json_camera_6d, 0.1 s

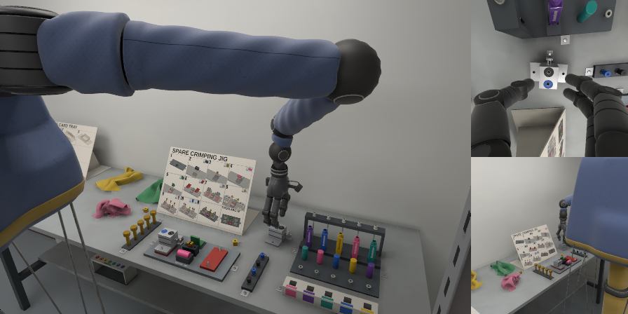R 158 225 1144, 2 92 38, -55 33 -77, 56, tips 0 -40 176, 15 38 178, -15 39 178. Base. Camera 1543, -3 -92 -38
{"arm": {"position": [0.158, 0.225, 1.144], "rotation": [0.837, 0.191, -0.513, -0.547, 0.330, -0.769], "gripper": 0.056, "thumb": [0.000, -0.040, 0.176], "index": [0.015, 0.038, 0.178], "middle": [-0.015, 0.039, 0.178]}, "base": [0.000, 0.000, 0.000]}

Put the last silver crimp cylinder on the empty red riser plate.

{"arm": {"position": [0.160, 0.236, 1.149], "rotation": [0.838, 0.187, -0.513, -0.545, 0.337, -0.768], "gripper": 0.056, "thumb": [0.000, -0.040, 0.176], "index": [0.015, 0.039, 0.178], "middle": [-0.015, 0.039, 0.178]}, "base": [0.000, 0.000, 0.000]}
